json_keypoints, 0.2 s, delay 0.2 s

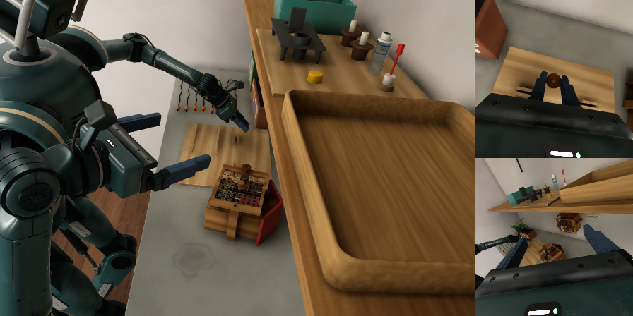R 341 -332 505, 78 62 -13, 61 -79 -7, 110. L 572 343 114, 70 -7 -71, -10 -99 0, 28. Base. Camera 352 -792 822, 14 79 -60, 99 -10 11
{"right": {"points": [247.8, -405.8, 520.4, 301.0, -280.6, 509.7, 380.9, -382.7, 500.7]}, "left": {"points": [487.9, 351.5, 199.2, 569.8, 319.6, 114.1, 574.5, 366.9, 114.2]}, "base": [0.0, 0.0, 0.000]}

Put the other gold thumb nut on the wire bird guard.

{"right": {"points": [247.8, -405.8, 520.3, 300.9, -280.6, 509.6, 380.8, -382.8, 500.6]}, "left": {"points": [471.4, 257.9, 229.8, 554.0, 236.6, 144.8, 556.7, 256.5, 144.9]}, "base": [-0.1, 0.2, 0.000]}
